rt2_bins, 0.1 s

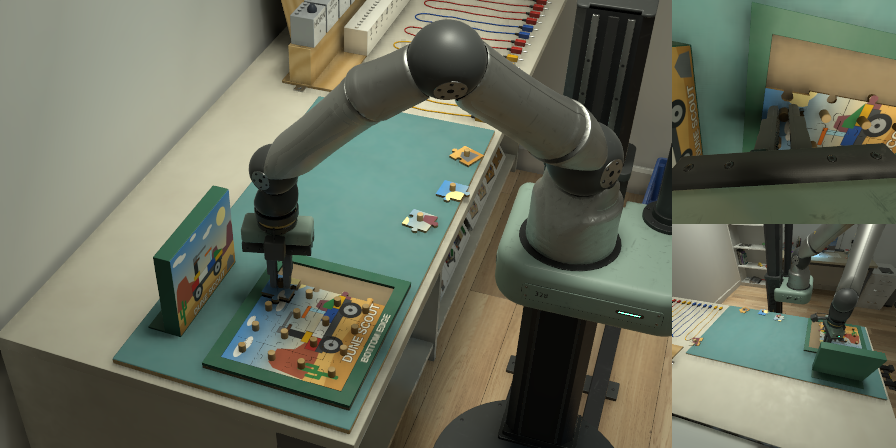R 232 -439 48, 0 0 -100, -24 97 0, 10. Camera 1342 67 1115, -74 -27 -62, -34 94 -1

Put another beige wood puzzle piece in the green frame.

0 128 128 127 128 128 128 254
